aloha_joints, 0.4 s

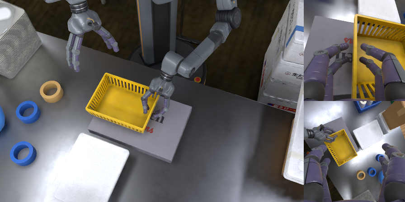R joints 74 122 -48 120 -73 84 -105, 423 -485 506, 43 -5 -90, 30 -93 20, 151, tips 22 -87 176, 22 87 176, -22 87 176, -22 -87 176. L joints 32 3 -57 88 -153 61 -71, 539 -312 111, 37 -57 -74, -69 -70 19, 32, tips 22 26 176, 22 -25 176, -22 -25 176, -22 25 176. Torso joints 621. Camera 1165 -525 1457, -44 15 -88, 39 92 -4
[0.558, 0.049, -0.996, 1.538, -2.671, 1.058, -1.243, 0.21, 0.022, 0.026, 0.176, 0.022, -0.025, 0.176, -0.022, -0.025, 0.176, -0.022, 0.025, 0.176, 1.293, 2.125, -0.834, 2.098, -1.272, 1.474, -1.840, 1.00, 0.022, -0.087, 0.176, 0.022, 0.087, 0.176, -0.022, 0.087, 0.176, -0.022, -0.087, 0.176, 0.621]

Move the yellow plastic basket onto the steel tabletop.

[0.558, 0.049, -0.995, 1.538, -2.670, 1.058, -1.243, 0.13, 0.022, 0.019, 0.176, 0.022, -0.019, 0.176, -0.022, -0.019, 0.176, -0.022, 0.020, 0.176, 1.293, 2.125, -0.834, 2.097, -1.272, 1.474, -1.840, 1.00, 0.022, -0.087, 0.176, 0.022, 0.087, 0.176, -0.022, 0.087, 0.176, -0.022, -0.087, 0.176, 0.621]
